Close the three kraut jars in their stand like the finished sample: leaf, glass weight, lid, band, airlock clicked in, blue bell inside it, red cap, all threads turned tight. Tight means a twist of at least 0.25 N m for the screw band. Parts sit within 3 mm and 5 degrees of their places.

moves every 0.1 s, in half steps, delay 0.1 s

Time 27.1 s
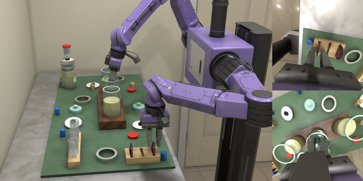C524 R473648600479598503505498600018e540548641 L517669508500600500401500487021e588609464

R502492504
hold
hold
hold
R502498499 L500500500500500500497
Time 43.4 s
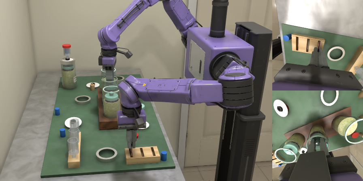C524 R472648601500600500506500600018e530553646 L497668506500600500401500487004e570597468

R500500500500500500493
R500500500500500500504
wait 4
R500496500
R500494500
R495494498
R489496496
R489500496
R495504498
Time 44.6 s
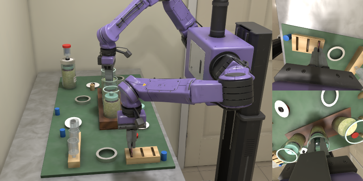C524 R470648600500600500507500600018e529553645 L497668506500600500401500487004e570597468

R500508500
R503510501
R500510500
hold
R502508504
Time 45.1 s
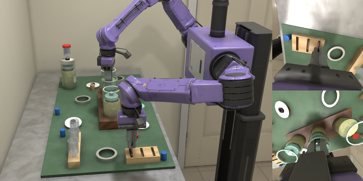C524 R470648600500600500506500600018e529553645 L497668506500600500401500487004e570597468

R503504505
R503502505
R503498505
L500500500
R501498502
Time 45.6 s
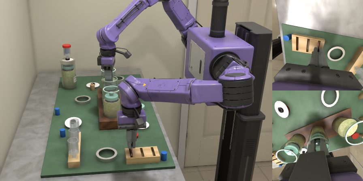C524 R471648601500600500506500600018e529553646 L497668506500600500401500487004e570597468

hold
hold
R500500500500500500510 L500482500e502502499
R500500500500500500507 L501460502e506496499
L499432507503492501500e507488501
R500496500 L497412517504486500500
